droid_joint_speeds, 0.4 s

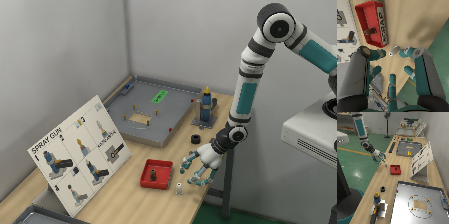R joints -49 45 127 0 -30 -113, 400 399 93, 39 46 -79, -90 36 -24, 61, tips 0 -39 146, 37 -12 147, 23 31 146, -23 31 146, -37 -12 147. Torso joints 851. Camera -487 1318 1191, 62 -57 -54, -67 -74 -1

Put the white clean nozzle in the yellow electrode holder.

[0.00, 0.29, -0.29, 0.00, 0.00, 0.00, 0.69, 0.000, 0.019, 0.000, -0.019, 0.005, 0.000, -0.007, -0.012, 0.000, 0.007, -0.011, 0.000, 0.019, 0.005, 0.000, 0.000]
